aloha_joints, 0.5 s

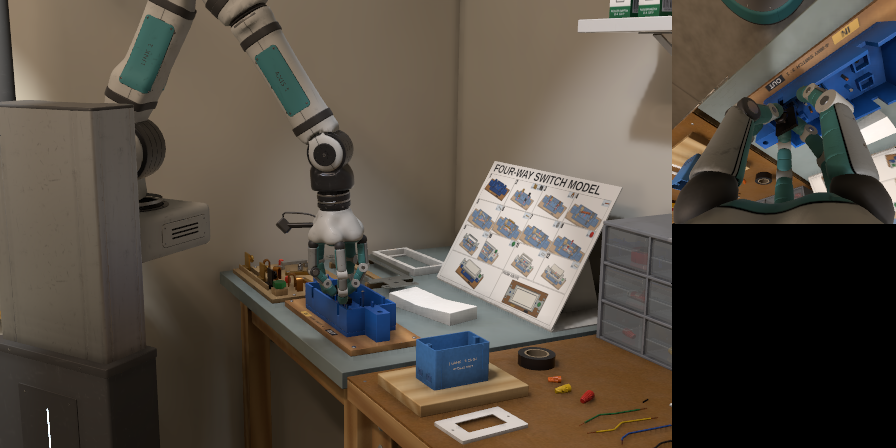R joints 69 16 132 6 28 -39, 213 -365 87, 7 -4 -100, 82 -57 7, 13, tips 0 -16 146, 37 -12 153, 8 12 147, -8 12 146, -35 -12 152. Torso joints 777. Base. Camera -1103 -1153 521, 84 51 -20, 52 -86 -1
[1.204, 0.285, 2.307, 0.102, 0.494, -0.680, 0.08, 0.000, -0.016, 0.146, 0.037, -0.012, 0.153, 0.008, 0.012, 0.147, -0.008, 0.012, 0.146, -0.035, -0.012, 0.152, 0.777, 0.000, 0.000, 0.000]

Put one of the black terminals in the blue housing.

[1.210, 0.339, 2.316, 0.118, 0.431, -0.703, 0.00, 0.000, -0.004, 0.140, 0.037, -0.012, 0.153, 0.007, 0.003, 0.142, -0.006, 0.004, 0.142, -0.036, -0.012, 0.152, 0.777, 0.000, 0.000, 0.000]
